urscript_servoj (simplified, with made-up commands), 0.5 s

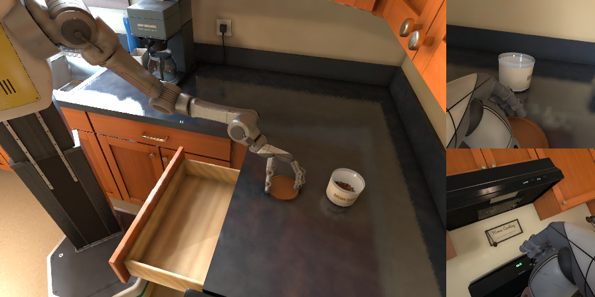R joints 37 28 -15 112 -136 44 -118, 639 17 1316, 25 91 -34, 91 -10 41, 104, tips 9 -10 133, 25 112 135, 7 113 135, -11 113 131. L joints -12 33 35 86 -138 37 -138, 496 667 938, 65 -18 -74, -37 -92 -10, 79, tips 9 6 134, 24 -81 135, 6 -98 136, -11 -105 132. Torso joints 883. Camera 846 239 1568, -64 36 -67, 48 87 1
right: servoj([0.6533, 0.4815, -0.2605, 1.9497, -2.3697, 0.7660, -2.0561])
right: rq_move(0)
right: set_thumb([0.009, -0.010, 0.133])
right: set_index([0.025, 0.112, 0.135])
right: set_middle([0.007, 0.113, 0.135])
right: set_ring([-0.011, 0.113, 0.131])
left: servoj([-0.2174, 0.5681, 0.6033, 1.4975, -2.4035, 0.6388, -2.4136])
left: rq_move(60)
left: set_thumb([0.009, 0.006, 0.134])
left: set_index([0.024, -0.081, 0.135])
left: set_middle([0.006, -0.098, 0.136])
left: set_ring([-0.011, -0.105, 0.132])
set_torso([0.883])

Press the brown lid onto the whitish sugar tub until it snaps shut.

right: servoj([0.6533, 0.4816, -0.2602, 1.9506, -2.3696, 0.7665, -2.0558])
left: servoj([-0.2128, 0.6023, 0.6209, 1.5171, -2.4004, 0.6822, -2.3901])
left: rq_move(117)
left: set_thumb([0.010, -0.029, 0.136])
left: set_index([0.024, -0.069, 0.133])
left: set_middle([0.007, -0.075, 0.132])
left: set_ring([-0.012, -0.100, 0.132])
